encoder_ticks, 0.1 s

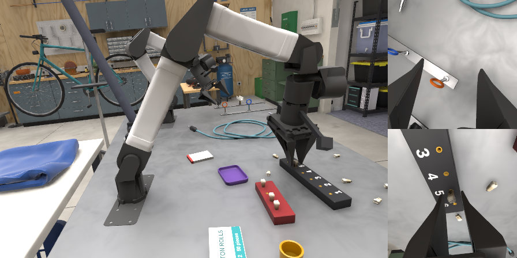R joints 8 31 82 68 76 -97, 461 -247 42, -5 24 -97, -97 -24 -1, 24. L joints -27 -27 144 39 64 91, 318 302 95, 53 -22 -82, -81 -42 -41, 75. Camera 257 -786 326, -7 94 -32, 100 4 -9
2136,2396,2986,2821,2914,949,24,1745,1736,3685,2493,2777,3082,75

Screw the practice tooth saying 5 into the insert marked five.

2135,2404,2973,2846,2915,865,24,1745,1736,3685,2493,2777,3082,75
